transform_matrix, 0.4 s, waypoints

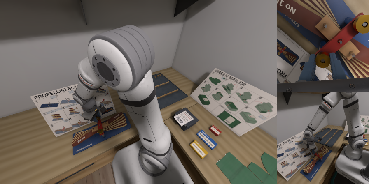R 383 242 104, 1 1 -100, -80 60 0, 26. Base. Camera -3 118 660, 64 -28 -71, -40 -92 0
matrix: -0.598 -0.801 0.008 0.383 -0.801 0.598 0.007 0.242 -0.010 -0.002 -1.000 0.104; gripper: 0.026
base: 0.000 0.000 0.000

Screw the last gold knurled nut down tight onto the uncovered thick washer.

matrix: -0.595 -0.804 0.007 0.383 -0.804 0.595 0.007 0.241 -0.010 -0.002 -1.000 0.104; gripper: 0.041
base: 0.001 0.000 0.000
